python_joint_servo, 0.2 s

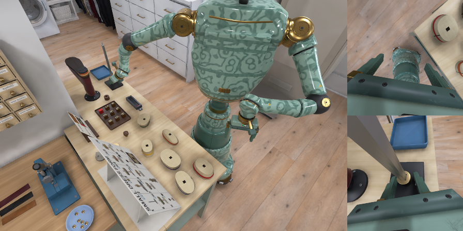R joints 7 71 -116 53 20 -25 29, -95 -790 832, -26 -66 -71, -93 37 -1, 45. L joints 45 31 -75 116 85 -118 118, 327 101 960, 6 0 -100, 2 -100 0, 110. Torso joints 477. Base. Camera 942 -81 1722, -66 -15 -74, -23 97 0
right.servo_j([0.114, 1.238, -2.020, 0.920, 0.355, -0.433, 0.501])
right.gripper.move(0.045)
left.servo_j([0.789, 0.540, -1.317, 2.029, 1.489, -2.051, 2.065])
left.gripper.move(0.110)
torso.move(0.477)
base.move(0.000, 0.000, 0.000)

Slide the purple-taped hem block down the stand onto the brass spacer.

right.servo_j([0.157, 1.326, -2.004, 1.085, 0.359, -0.535, 0.495])
left.servo_j([0.789, 0.540, -1.316, 2.029, 1.489, -2.050, 2.064])
